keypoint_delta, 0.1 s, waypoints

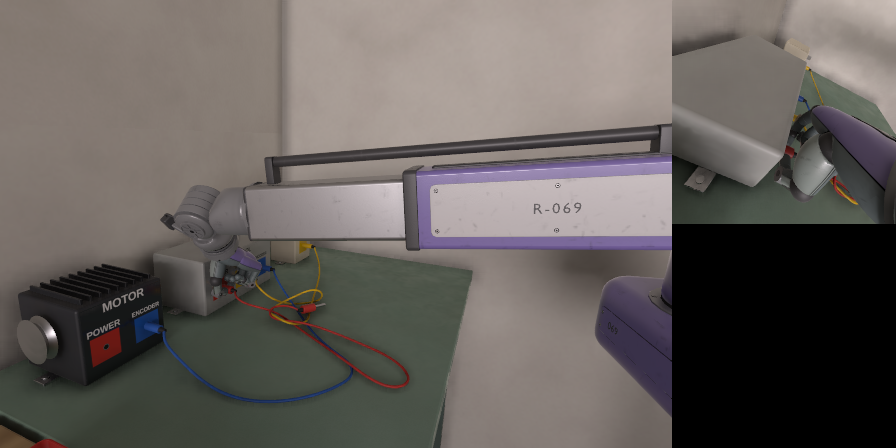R -207 313 711, -21 97 11, 47 0 88, 0, tips 14 36 105, 20 60 104, 7 32 69, -8 29 64, -17 31 56. Base. Camera 348, 1 22 97, 100 -3 0

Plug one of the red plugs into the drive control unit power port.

R497500499500500498504500506t501500500i499500499m500501501r499500500l501500500 B500500500
